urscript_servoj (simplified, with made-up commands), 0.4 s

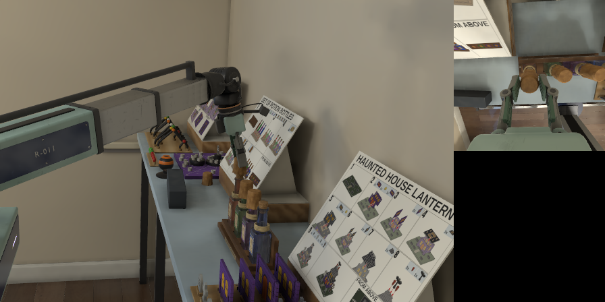R joints -40 98 160 160 -10 -87 40, 702 492 1018, 26 0 -97, -1 -100 0, 37. Torso joints 633. Base. Camera 315 -989 1429, 22 94 -25, 98 -21 5
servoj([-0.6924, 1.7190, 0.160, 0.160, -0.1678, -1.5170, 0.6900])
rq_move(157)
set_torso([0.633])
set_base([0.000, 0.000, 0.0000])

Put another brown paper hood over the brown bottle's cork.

servoj([-0.6921, 1.6705, 0.157, 0.157, -0.1681, -1.4683, 0.6978])
rq_move(168)
